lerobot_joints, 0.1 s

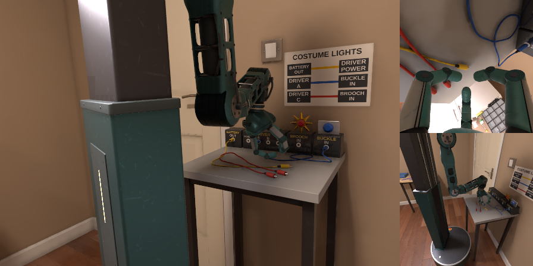R joints -26 -3 113 8 -113 72, 377 77 49, 40 -37 -84, 61 -58 54, 27, tips 0 -18 140, 21 12 136, -20 12 136. Torso joints 731. Base. Camera -265 -487 273, 52 84 -18, 84 -54 -5
{"j1.pos": -25.8, "j2.pos": -2.8, "j3.pos": 113.3, "j4.pos": 7.5, "j5.pos": -112.6, "j6.pos": 71.8, "grip.pos": 18, "thumb_x.pos": 0.0, "thumb_y.pos": -18.3, "thumb_z.pos": 139.7, "index_x.pos": 20.7, "index_y.pos": 12.0, "index_z.pos": 136.3, "middle_x.pos": -20.4, "middle_y.pos": 11.8, "middle_z.pos": 136.1, "t1.pos": 730.6, "forward.pos": 0.0, "left.pos": 0.0, "turn_left.pos": 0.0}

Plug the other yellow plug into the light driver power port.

{"j1.pos": -25.8, "j2.pos": -2.7, "j3.pos": 113.3, "j4.pos": 7.5, "j5.pos": -112.6, "j6.pos": 71.8, "grip.pos": 12, "thumb_x.pos": 0.0, "thumb_y.pos": -0.9, "thumb_z.pos": 132.6, "index_x.pos": 21.0, "index_y.pos": 12.5, "index_z.pos": 136.5, "middle_x.pos": -20.7, "middle_y.pos": 12.3, "middle_z.pos": 136.2, "t1.pos": 730.6, "forward.pos": 0.0, "left.pos": 0.0, "turn_left.pos": 0.0}
